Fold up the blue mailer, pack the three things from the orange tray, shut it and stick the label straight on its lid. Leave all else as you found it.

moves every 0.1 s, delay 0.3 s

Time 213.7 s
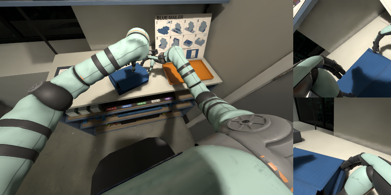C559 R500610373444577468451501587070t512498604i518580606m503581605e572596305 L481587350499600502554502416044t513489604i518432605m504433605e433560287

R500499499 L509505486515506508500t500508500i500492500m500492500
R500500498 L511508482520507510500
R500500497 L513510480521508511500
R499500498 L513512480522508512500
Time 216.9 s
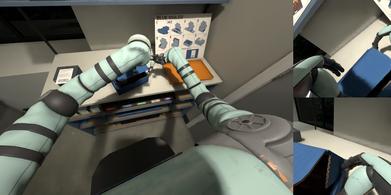C559 R500611373444577469451500587070t512498604i518581606m503580605e572597305 L481588349498600504552505414060t513497604i518424605m503425605e435567285

hold
L497505501498500499500
L495511504497499498500
L496512503501499500500
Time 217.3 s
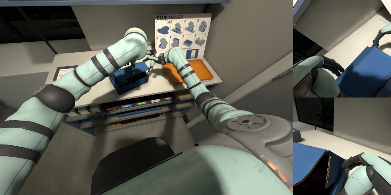C559 R500611373444577469451500587070t512498604i518581606m503580605e572597305 L480588350501600499554499416060t513497604i518424605m503425605e434562286

L497511501505500503500
R499500498499500499500 L497511501506500504500
L496510502507500505500
L496509504509500506500
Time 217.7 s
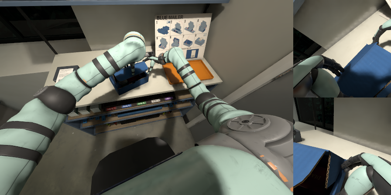C559 R500611373444577469451500587070t512498604i518581606m503580605e572597305 L479593352501600499554498416060t513497604i518424605m503425605e434564286

Rm500499500 L495507505509500506500
L496504503505500503500t499498500
hold
L499499499501500500500t499497501
